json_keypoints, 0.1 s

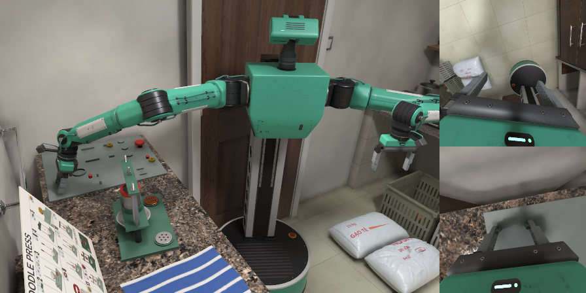R 316 -918 28, 15 -31 -94, -90 -43 0, 68. L 448 315 189, 0 0 -100, 0 -100 0, 110. Base. Camera 1448 -391 814, -88 7 -47, 7 100 3
{"right": {"points": [298.3, -880.2, 140.9, 355.4, -899.0, 28.2, 276.1, -936.4, 28.4]}, "left": {"points": [448.6, 315.2, 308.6, 448.3, 250.3, 188.5, 448.1, 380.3, 188.7]}, "base": [0.0, 0.0, 0.000]}

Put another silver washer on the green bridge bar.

{"right": {"points": [298.6, -880.1, 146.9, 351.2, -900.6, 34.1, 281.2, -934.1, 34.2]}, "left": {"points": [448.3, 315.9, 308.5, 448.2, 250.9, 188.5, 448.0, 380.9, 188.5]}}
